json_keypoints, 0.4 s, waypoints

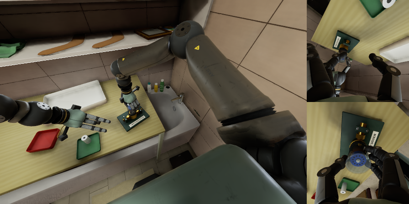R 586 -54 124, 0 0 -100, -83 -56 0, 50, tips 0 -33 145, 23 27 146, 0 35 147, -23 24 146. L 517 155 202, 34 -36 -87, 72 70 -1, 56, tips 0 38 145, 23 -101 130, 0 -35 146, -23 -101 130. Base. Camera 129 -28 664, 62 -26 -75, -38 -92 0
{"right": {"points": [586.0, -54.1, 244.2, 615.0, -33.8, 124.3, 556.7, -73.3, 124.1], "thumb": [0.0, -33.5, 145.0], "index": [23.0, 26.8, 146.2], "middle": [0.0, 34.6, 147.0], "ring": [-23.0, 24.4, 145.6]}, "left": {"points": [476.2, 199.0, 305.7, 544.1, 181.8, 201.2, 489.9, 129.0, 202.1], "thumb": [0.0, 38.1, 144.7], "index": [23.0, -101.3, 130.4], "middle": [0.0, -35.3, 146.3], "ring": [-23.0, -101.3, 130.4]}, "base": [0.0, 0.0, 0.000]}

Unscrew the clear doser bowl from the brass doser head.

{"right": {"points": [587.0, -55.4, 244.5, 618.3, -32.9, 124.6, 555.3, -76.8, 124.4], "thumb": [0.0, -37.8, 145.0], "index": [23.0, 31.1, 146.1], "middle": [0.0, 38.8, 146.9], "ring": [-23.0, 30.2, 145.5]}, "left": {"points": [476.2, 198.8, 305.6, 544.3, 181.8, 201.1, 489.8, 128.7, 202.0], "index": [23.0, -103.5, 129.1], "middle": [0.0, -36.1, 146.6], "ring": [-23.0, -103.5, 129.1]}, "base": [0.0, -0.1, 0.000]}
